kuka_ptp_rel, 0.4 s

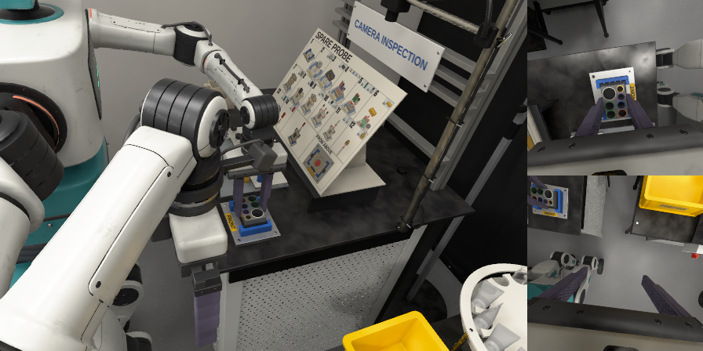R joints 105 97 -78 143 -69 108 -131, 230 -350 224, 0 0 -100, 0 -100 0, 128. L joints 80 2 -93 82 81 -85 -10, 425 -59 46, 0 0 -100, -100 1 0, 50. Torso joints 361. Base. Camera 179 -633 653, 33 70 -63, 93 -35 9

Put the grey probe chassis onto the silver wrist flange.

R: PTP_REL {A1 -0.12, A2 -0.15, A3 -0.15, A4 -0.23, A5 -0.18, A6 -0.07, A7 -0.11}
L: PTP_REL {A1 -0.88, A2 -0.24, A3 -0.53, A4 -0.84, A5 -0.66, A6 0.72, A7 -0.44}
L: GRIP(39.1)
